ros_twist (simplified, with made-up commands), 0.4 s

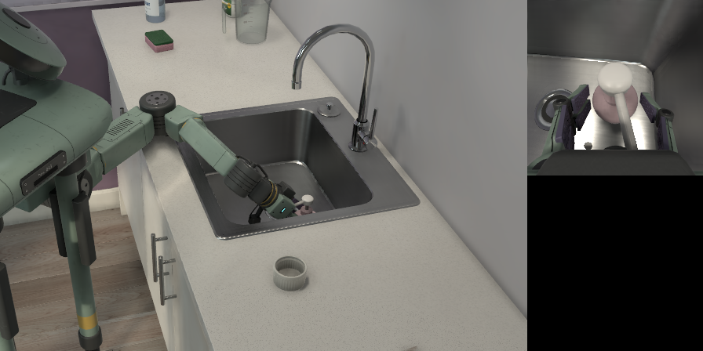R 569 -469 808, 55 -45 -70, -63 -77 0, 81. Camera -842 -1008 2005, 74 35 -58, 45 -89 4

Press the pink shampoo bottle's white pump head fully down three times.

twist: {linear: {x: 0.000, y: 0.000, z: 0.010}, angular: {x: 0.00, y: 0.00, z: 0.00}}
gripper: {position: 0.086}
